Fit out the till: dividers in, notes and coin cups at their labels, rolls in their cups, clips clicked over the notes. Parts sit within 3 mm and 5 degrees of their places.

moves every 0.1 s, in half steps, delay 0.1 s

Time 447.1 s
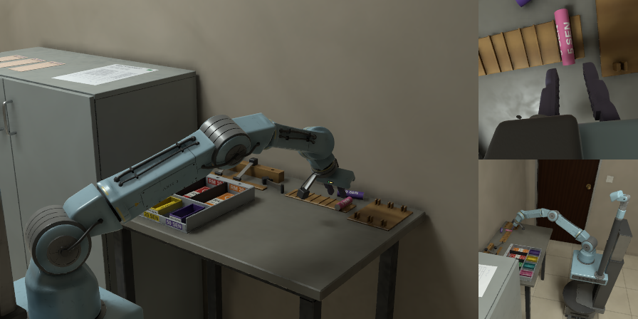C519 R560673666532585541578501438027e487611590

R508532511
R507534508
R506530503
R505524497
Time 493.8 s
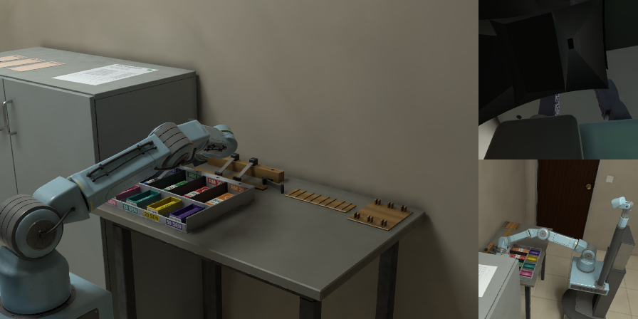C519 R446669735430545556437500422034e451626632

R514472492503498496500
R515470494507496492500
R511478499512492484500
R512488500519490476500
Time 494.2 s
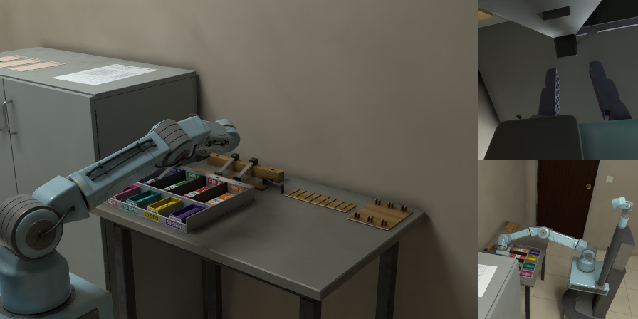C519 R448664733431546556439506421034e451623631

R514494501521488472500
R516496500522486470500
R516498500523484467500
R516498500523484467500
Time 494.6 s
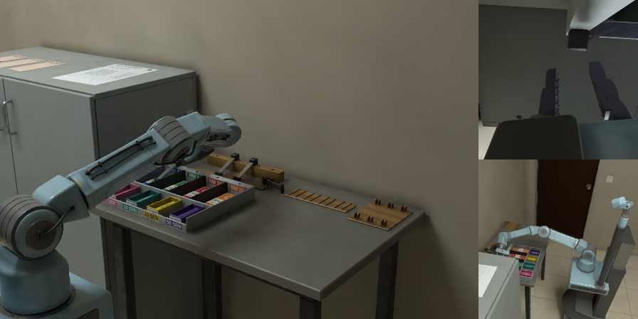C519 R452662734437552558453534418034e451621631

R517498502523484467500
R514498501522484470500
R516500500521484468500
R516502500521484468500
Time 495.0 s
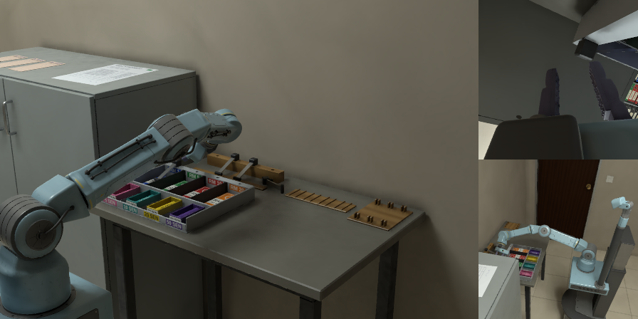C519 R455662734442556559471554421034e452620630

R516502500520482466500
R516500500518482467500
R515498503518482467500
R515500503518480467500
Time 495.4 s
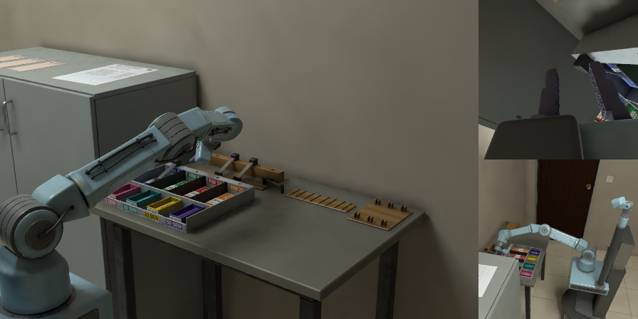C519 R458662734448560561497570428034e452619629

R514502501517480468500
R516502500516482466500
R516500500516482466500
R516500500516480466500e508500493
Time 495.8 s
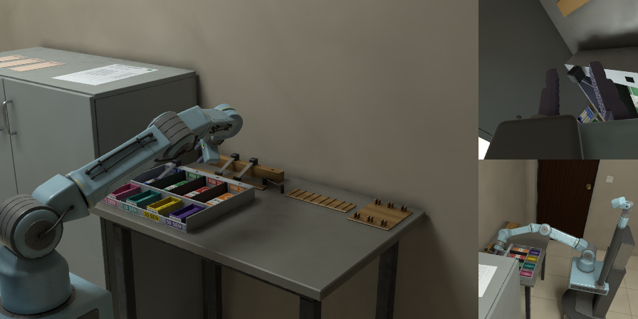C519 R462662734455565562526575440034e452618628

R516502500516478466500
R519502501514480467500
R516500500514480467500
R514500501513478465500
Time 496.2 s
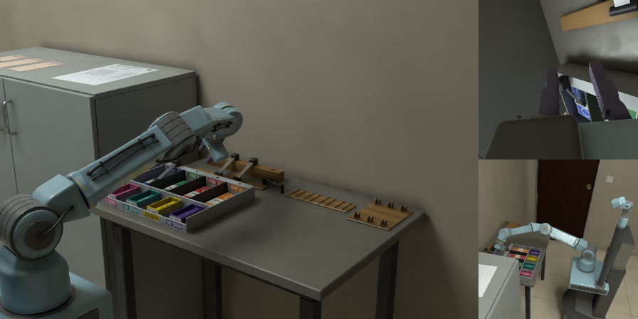C519 R466663734463568563556570457034e453618627

R516500500513478465500
R515502503511478466500
R516502500511478466500
R516502500511478466500
